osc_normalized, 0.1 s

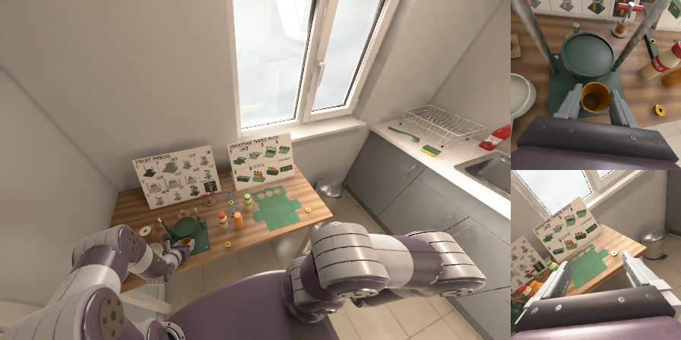R 209 -405 216, 92 -25 -29, -33 -90 -29, 94. L 424 166 77, 68 -23 -70, -28 -96 4, 49. Base. Camera 16 -29 875, 67 -24 -71, -34 -94 0

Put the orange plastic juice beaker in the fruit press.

[0.000, 0.000, 0.000, 0.000, 0.000, 0.000, -1.00, 0.003, -0.002, -0.016, 0.000, 0.000, 0.000, 0.02, 0.000, 0.000, 0.000]
